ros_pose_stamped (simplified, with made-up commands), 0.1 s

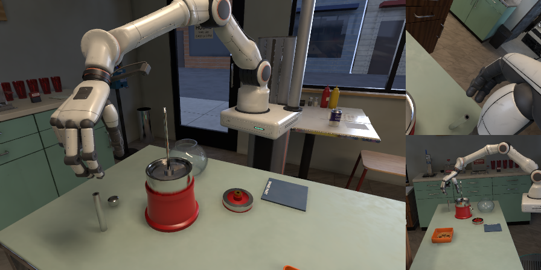R 826 22 193, -1 7 -100, 85 53 3, 90, tips 21 -8 177, 33 103 178, 8 103 178, -14 57 93, -30 55 85. Base. Camera 1019 505 450, -70 -61 -38, -65 76 -1
pose: {position: {x: 0.8256, y: 0.0224, z: 0.1934}, orientation: {x: -0.483, y: -0.875, z: -0.028, w: 0.019}}
gripper: {position: 0.0897}
thumb: {thumb_x: 0.0215, thumb_y: -0.0083, thumb_z: 0.1766}
index: {index_x: 0.0332, index_y: 0.1027, index_z: 0.1779}
middle: {middle_x: 0.0085, middle_y: 0.1027, middle_z: 0.1778}
ring: {ring_x: -0.0141, ring_y: 0.0565, ring_z: 0.0934}
little: {little_x: -0.0301, little_y: 0.0553, little_z: 0.0849}
base: {forward: 0.0000, left: 0.0000, turn_left: 0.000}

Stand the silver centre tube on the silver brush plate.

pose: {position: {x: 0.8459, y: 0.0109, z: 0.1733}, orientation: {x: -0.493, y: -0.870, z: -0.021, w: -0.007}}
gripper: {position: 0.0812}
thumb: {thumb_x: 0.0214, thumb_y: -0.0052, thumb_z: 0.1771}
index: {index_x: 0.0332, index_y: 0.0978, index_z: 0.1779}
middle: {middle_x: 0.0090, middle_y: 0.0972, middle_z: 0.1778}
ring: {ring_x: -0.0142, ring_y: 0.0569, ring_z: 0.0926}
little: {little_x: -0.0297, little_y: 0.0552, little_z: 0.0850}
